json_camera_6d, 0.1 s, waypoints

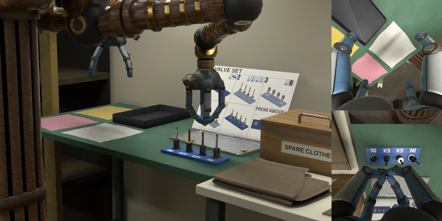R 138 30 1866, 0 98 20, -6 -20 98, 7, tips 0 -13 177, 15 0 176, 0 14 176, -14 0 176. L -229 -165 2248, 0 98 20, 75 13 -65, 195, tips 0 110 179, 110 0 179, 0 -110 179, -110 0 179. Base. Camera 1377, 0 -98 -20
{"right": {"position": [0.138, 0.030, 1.866], "rotation": [-0.998, 0.015, -0.062, -0.063, -0.196, 0.979], "gripper": 0.007, "thumb": [0.000, -0.013, 0.177], "index": [0.015, 0.000, 0.176], "middle": [0.000, 0.014, 0.176], "ring": [-0.014, 0.000, 0.176]}, "left": {"position": [-0.229, -0.165, 2.248], "rotation": [0.660, -0.146, 0.737, 0.752, 0.130, -0.647], "gripper": 0.195, "thumb": [0.000, 0.110, 0.179], "index": [0.110, 0.000, 0.179], "middle": [0.000, -0.110, 0.179], "ring": [-0.110, 0.000, 0.179]}, "base": [0.000, 0.000, 0.000]}

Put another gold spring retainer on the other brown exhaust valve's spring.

{"right": {"position": [0.130, 0.042, 1.857], "rotation": [-0.997, 0.012, -0.072, -0.073, -0.193, 0.979], "gripper": 0.005, "thumb": [0.000, -0.011, 0.176], "index": [0.012, 0.000, 0.175], "middle": [0.000, 0.013, 0.175], "ring": [-0.012, 0.000, 0.174]}, "left": {"position": [-0.229, -0.166, 2.249], "rotation": [0.656, -0.146, 0.740, 0.754, 0.133, -0.643], "gripper": 0.195, "thumb": [0.000, 0.110, 0.179], "index": [0.110, 0.000, 0.179], "middle": [0.000, -0.110, 0.179], "ring": [-0.110, 0.000, 0.179]}, "base": [-0.001, 0.000, -0.001]}
